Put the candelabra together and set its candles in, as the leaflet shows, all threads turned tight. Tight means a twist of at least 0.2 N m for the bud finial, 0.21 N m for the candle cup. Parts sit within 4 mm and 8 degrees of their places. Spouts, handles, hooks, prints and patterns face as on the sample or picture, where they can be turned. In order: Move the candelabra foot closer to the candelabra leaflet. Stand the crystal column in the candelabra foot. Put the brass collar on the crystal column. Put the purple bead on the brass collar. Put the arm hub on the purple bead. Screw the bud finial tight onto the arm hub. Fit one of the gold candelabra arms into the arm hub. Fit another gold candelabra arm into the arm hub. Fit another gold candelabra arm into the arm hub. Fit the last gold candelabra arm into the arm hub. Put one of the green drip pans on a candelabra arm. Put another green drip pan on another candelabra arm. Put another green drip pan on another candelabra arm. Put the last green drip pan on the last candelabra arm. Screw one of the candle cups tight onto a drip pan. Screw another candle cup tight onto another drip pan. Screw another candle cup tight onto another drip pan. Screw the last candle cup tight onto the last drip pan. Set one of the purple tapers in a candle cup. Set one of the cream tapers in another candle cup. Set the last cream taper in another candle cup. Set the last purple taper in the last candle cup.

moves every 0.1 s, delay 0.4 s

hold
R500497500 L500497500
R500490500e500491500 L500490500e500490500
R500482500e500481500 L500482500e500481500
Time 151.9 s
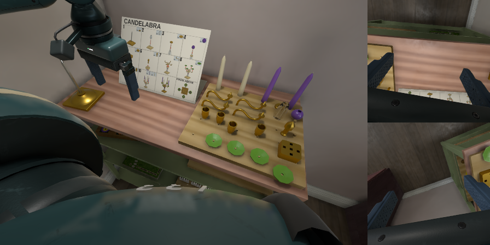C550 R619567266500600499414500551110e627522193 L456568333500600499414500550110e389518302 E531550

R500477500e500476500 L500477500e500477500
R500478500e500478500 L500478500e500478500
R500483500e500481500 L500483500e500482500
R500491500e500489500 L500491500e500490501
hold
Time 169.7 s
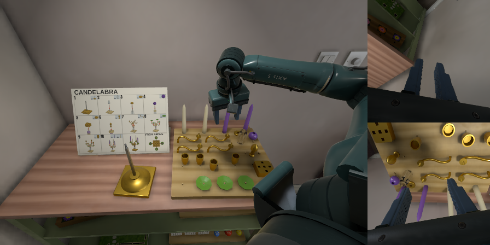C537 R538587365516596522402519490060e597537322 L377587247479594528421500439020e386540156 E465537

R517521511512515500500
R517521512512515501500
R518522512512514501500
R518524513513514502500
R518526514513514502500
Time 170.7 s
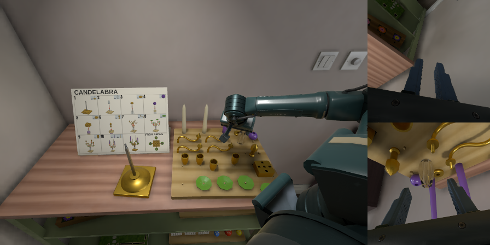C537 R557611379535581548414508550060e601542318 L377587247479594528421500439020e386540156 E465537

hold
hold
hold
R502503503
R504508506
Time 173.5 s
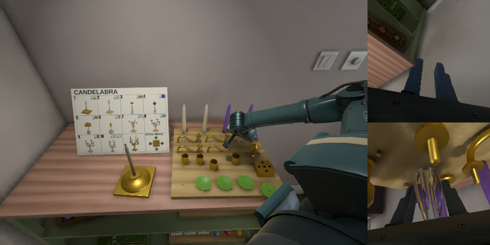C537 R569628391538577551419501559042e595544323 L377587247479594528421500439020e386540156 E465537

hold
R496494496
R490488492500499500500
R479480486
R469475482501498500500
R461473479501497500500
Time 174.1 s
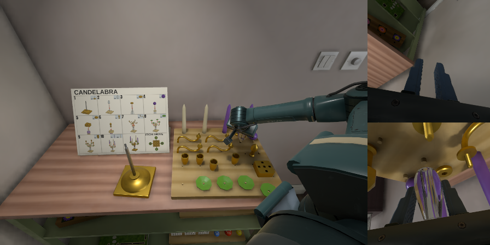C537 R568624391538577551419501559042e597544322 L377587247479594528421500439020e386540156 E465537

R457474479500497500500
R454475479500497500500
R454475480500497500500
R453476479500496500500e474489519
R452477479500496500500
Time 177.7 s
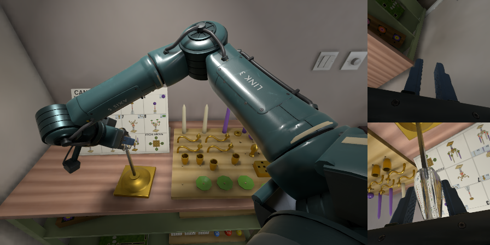C537 R454589342521576562405500532042e509521332 L377587247479594528421500439020e386540156 E465537

R500533500
R500533499
R500532499
R500528500
R500521500
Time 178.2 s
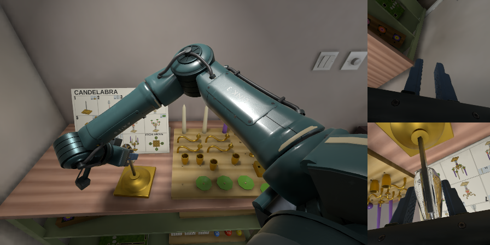C537 R454607342521576562405500532042e505531332 L377587247479594528421500439020e386540156 E465537

R500514499
R500509499
R500504500
hold
hold
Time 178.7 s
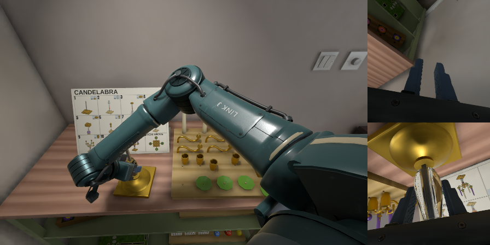C537 R454622342521576562405500532042e502541331 L377587247479594528421500439020e386540156 E465537

R500501500500500500510
hold
R500500500
hold
R500495500
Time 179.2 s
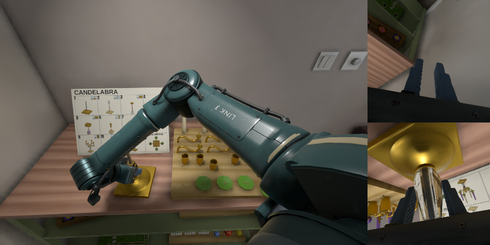C537 R454625342521576562405500532042e501542331 L377587247479594528421500439020e386540156 E465537

R500488500
R500478500
R500468500
R502462503500502501500
R505461509501505504500
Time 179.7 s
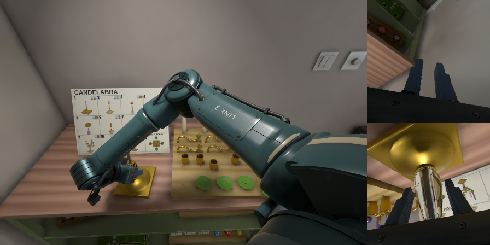C537 R454624342521576562405500532052e501542331 L377587247479594528421500439020e386540156 E465537

R513465520503513509500
R523473532506523516500
R532481540508530522500
R537487542509533525500
R541491540510534526500
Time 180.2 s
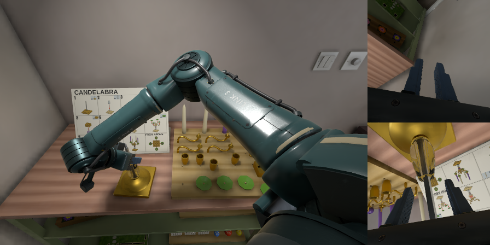C537 R455608344521576562406497535052e506532333 L377587247479594528421500439020e386540156 E465537

R544495537511535527500
R546497534511537528500
R548499530511537528500
R550501528511537528500e549508500
R552503526512537527500e550508496
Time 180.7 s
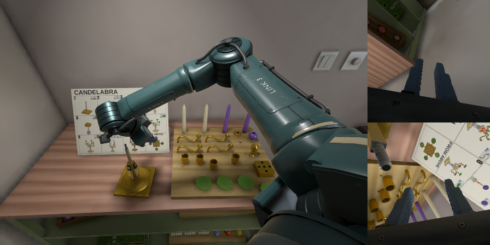C537 R472598363523576561444459572052e528528340 L377587247479594528421500439020e386540156 E465537

R553505522512536527500e550510492
R554507519511536526500
R553508517511535526500
R554510515511534525500
R554513513511532524500
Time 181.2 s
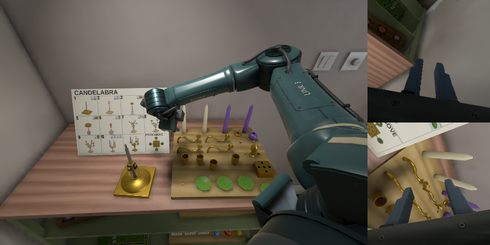C537 R497598379524576560525435572052e555532342 L377587247479594528421500439020e386540156 E465537

R555515511511531523500
R553518509510530522500e535508478
R553521509509529521500e530505478
R551524510509525519500
R549529511508523516500
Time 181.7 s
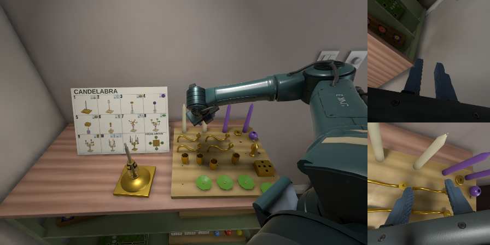C537 R524601387526576560582450528052e580539334 L377586247479594528421500439020e386540156 E465537

R543531514507519513500
R536534518505514510500
R527531518503508507500
R516522514502504503500
R507512508
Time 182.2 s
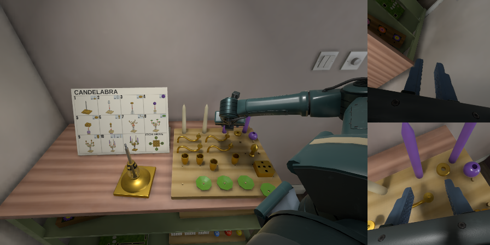C537 R554615393528576559595487471052e596543323 L377587247479594528421500439020e386540156 E465537

R501505503500500500500
hold
hold
R501503503
R502507506
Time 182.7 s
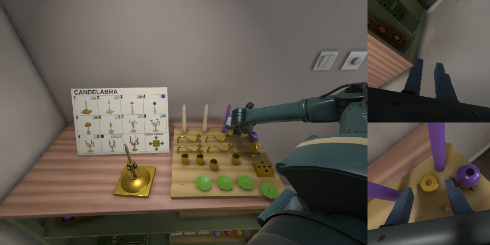C537 R566628401529576559590499457052e595546324 L377587247479594528421500439020e386540156 E465537

R504512509
R505514511
R505513510
R503509507
R502505503
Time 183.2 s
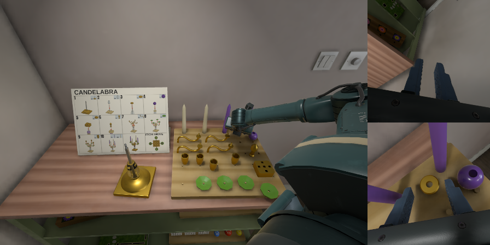C537 R567630403528576559590499457052e593546325 L377587247479594528421500439020e386540156 E465537

hold
hold
R499500500500500500460
R500500500500500500460
R500500500500500500460
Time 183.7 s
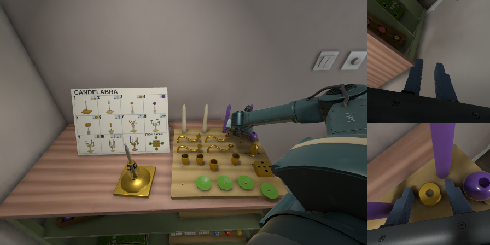C537 R569635407529576559590499457052e590548328 L377587247479594528421500439020e386540156 E465537

R500500500500500500460
hold
hold
R500499500
R500493500
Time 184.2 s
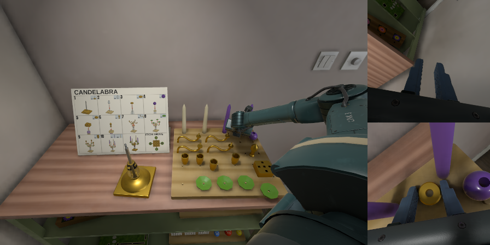C537 R569635407528576559590499457037e590548328 L377587247479594528421500439020e386540156 E465537

R500486500
R500483500
R500484500
R500490500
hold
hold
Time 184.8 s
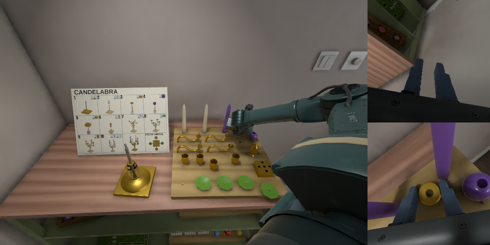C537 R569633407528576559590499457036e591547327 L377587247479594528421500439020e386540156 E465537

hold
R497495496
R493488491
R485479484500499500500
R477473477499497500500
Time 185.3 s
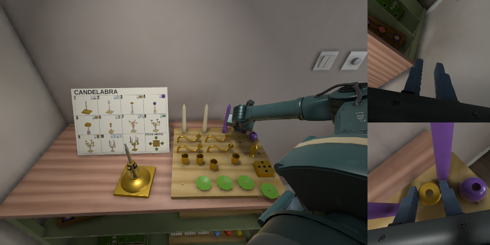C537 R569628407528576559590499457036e593546325 L377587247479594528421500439020e386540156 E465537

R470471473499496500500
R465471473499496500500
R460473473499495500500
R458475474499495500500e494494506
R457476475500495500500e490493510 Le500500500
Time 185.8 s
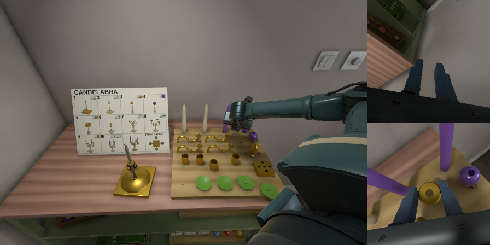C537 R561619399527576559592499460036e596545322 L377587247479594528421500439020e386540156 E465537

R456478475500494500500
R456479475499494500500
R455479476499494500500
R454480476499493501500
R454482476500493501500e472492518
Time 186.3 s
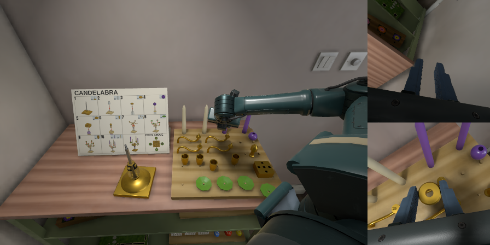C537 R540605385521576561595499468036e595542323 L377587247479594528421500439020e386540156 E465537

R453482477500494500500e467489520
R453483477500494500500e464488519
R452484477499493500500
R452485477500493500500
R452485477500493500500
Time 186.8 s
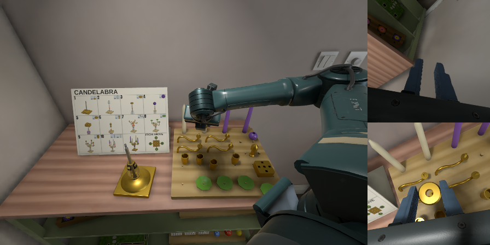C537 R516595372513577562598500480036e584539332 L377587247479594528421500439020e386541156 E465537

R451487477500493501500
R451488478500493501500e453490507
R451490477500492500500e452490504
R450491477500492500500e451492501
R450495478501492500500e452495498
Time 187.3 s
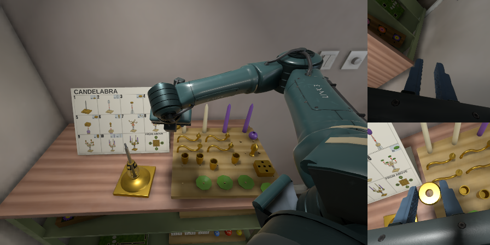C537 R490585359505577563600499492036e562533341 L377586247479594528421500439020e386540156 E465537

R452500479501493501500
R457505481501494501500
R472510488500495500500
R486512494500497500500
R496508498
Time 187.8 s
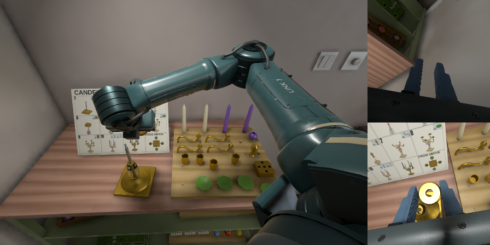C537 R467582348498577564600499505036e536530342 L377587247479594528421500439020e386540156 E465537

hold
R500500500
hold
hold
R500504500
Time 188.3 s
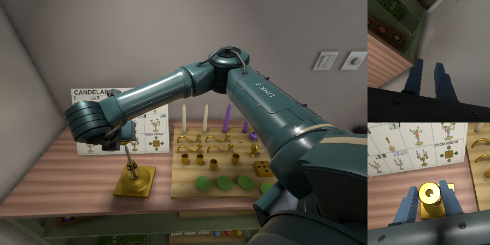C537 R453586343493576564599500511036e523532340 L377587247479594528421500439020e386540156 E465537

R500507500
R500509500
R500510500
R500512500
R500514500
R500521500
R500527500
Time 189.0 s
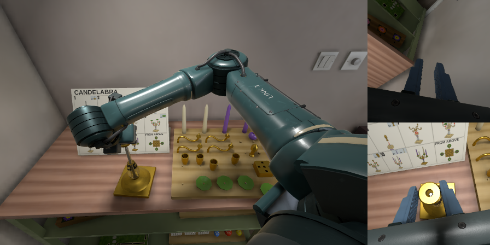C537 R453589343493576564599500511036e523534340 L377587247479594528421500439020e386540156 E465537

R500534500
R499531500
R499525500e496510499
R500518501
R500512501
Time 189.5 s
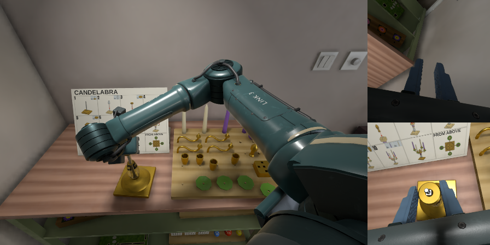C537 R453599343493576564599500511036e522539340 L377587247479594528421500439020e386540156 E465537

R500508500
R499504500
hold
hold
R500502500500500500512
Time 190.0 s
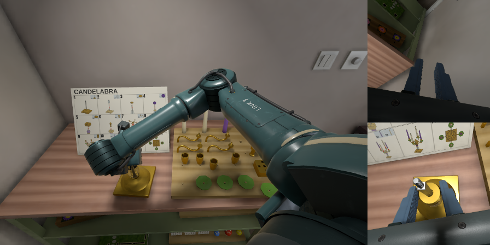C537 R454610343493576564599500512036e520544340 L377586247479594528421500439020e386540156 E465537

hold
hold
hold
hold
hold
hold
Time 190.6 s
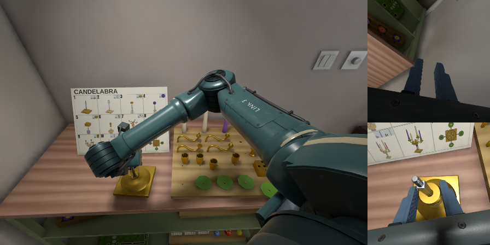C537 R453611343493576565599500511036e520545340 L377586247479594528421500439020e386540156 E465537

R500500500
R500495500
R500487500
R501474501
R503461502
R507452506499501500510
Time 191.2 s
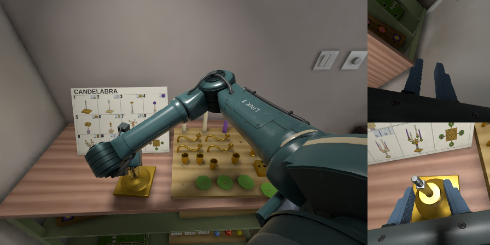C537 R453611343493576565599500511048e520545340 L377586247479594528421500439020e386540156 E465537

R513449510498503501500e520473503
R521453517498504501500e531473504
R530460522497505501500
R538470526496506501500
R543478528495507502500
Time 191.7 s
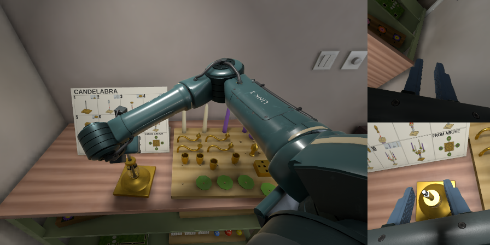C537 R455595344493576564599500511052e524537341 L377586247479594528421500439020e386540156 E465537

R547487529495508502500
R549495528495508501500
R550502527495509501500e548505492
R551506526496509501500e546506489
R551509525496509501500e543508487
